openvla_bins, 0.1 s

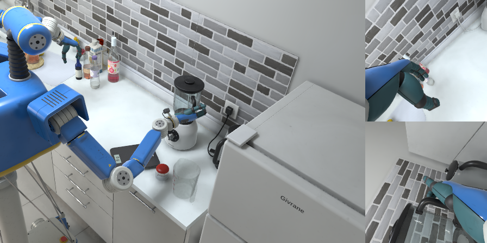R 55 -100 1749, 29 -83 48, 94 35 5, 0, tips 64 96 80, 23 81 105, 5 84 111. L -574 -326 1928, -12 79 60, -66 39 -65, 63, tips 15 -7 124, 21 -86 126, 4 -86 126. Base. Camera 1292, 12 -79 -60

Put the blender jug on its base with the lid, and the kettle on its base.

124 131 115 128 128 128 0 128 128 128 128 128 128 128 128 128 128 128 128 128 128 128 167 128 128 128 128 128 128 128 128 128 128 128 128
